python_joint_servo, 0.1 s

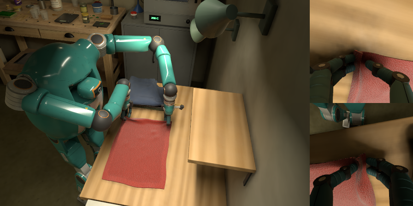R joints 81 -3 -83 91 68 -88 9, 227 161 814, 2 -3 -100, -20 98 -3, 16, tips 0 -16 140, 12 17 143, -12 18 143. L joints 77 61 -89 96 -94 64 -11, 461 244 814, 1 -3 -100, 45 -89 3, 19, tips 0 16 141, 12 -20 144, -12 -19 143. Torso joints 487. Base. Camera 797 -622 1783, -33 67 -66, 89 46 3
right.servo_j([1.406, -0.050, -1.453, 1.593, 1.195, -1.538, 0.153])
right.gripper.move(0.016)
right.move_thumb(0.000, -0.016, 0.140)
right.move_index(0.012, 0.017, 0.143)
right.move_middle(-0.012, 0.018, 0.143)
left.servo_j([1.351, 1.064, -1.548, 1.676, -1.646, 1.118, -0.190])
left.gripper.move(0.019)
left.move_thumb(0.000, 0.016, 0.141)
left.move_index(0.012, -0.020, 0.144)
left.move_middle(-0.012, -0.019, 0.143)
torso.move(0.487)
base.move(0.000, 0.000, 0.000)

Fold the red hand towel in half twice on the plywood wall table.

right.servo_j([1.400, -0.043, -1.462, 1.597, 1.188, -1.532, 0.154])
right.gripper.move(0.000)
right.move_thumb(0.000, -0.005, 0.138)
right.move_index(0.012, 0.007, 0.141)
right.move_middle(-0.012, 0.007, 0.141)
left.servo_j([1.346, 1.057, -1.550, 1.669, -1.651, 1.111, -0.190])
left.gripper.move(0.000)
left.move_thumb(0.000, 0.004, 0.138)
left.move_index(0.012, -0.008, 0.141)
left.move_middle(-0.012, -0.008, 0.140)
